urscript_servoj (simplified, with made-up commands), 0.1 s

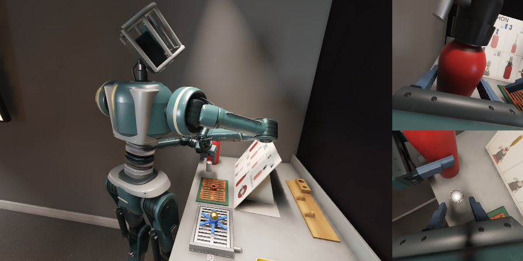R joints 71 51 -110 136 -153 75 91, 350 -157 85, 46 6 -88, 14 -99 0, 54. L joints 21 5 -41 80 -97 33 -68, 486 -129 99, 36 -92 -18, -93 -36 0, 83. Torso joints 501. Base. Camera -500 -574 573, 81 49 -31, 52 -85 4
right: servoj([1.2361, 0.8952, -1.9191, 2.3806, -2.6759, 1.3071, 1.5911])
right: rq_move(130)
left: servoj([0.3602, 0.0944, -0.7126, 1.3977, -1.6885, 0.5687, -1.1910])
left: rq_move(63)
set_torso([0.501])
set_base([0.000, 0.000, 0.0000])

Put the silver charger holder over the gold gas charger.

right: servoj([1.2371, 0.8964, -1.9187, 2.3813, -2.6738, 1.3072, 1.5905])
left: rq_move(86)
